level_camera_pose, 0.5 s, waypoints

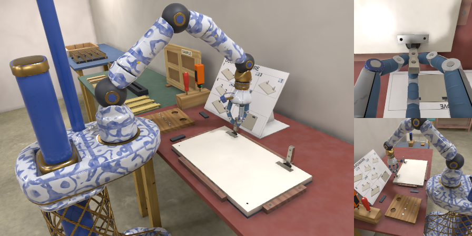R 219 532 1029, -10 99 -4, 2 5 100, 12, tips 0 -15 146, 15 8 146, -8 5 145. Base. Camera 610, -3 43 90, 100 8 0
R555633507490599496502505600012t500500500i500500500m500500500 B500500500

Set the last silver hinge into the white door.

R555634507491599496502505600000t500503499i496497499m503498499
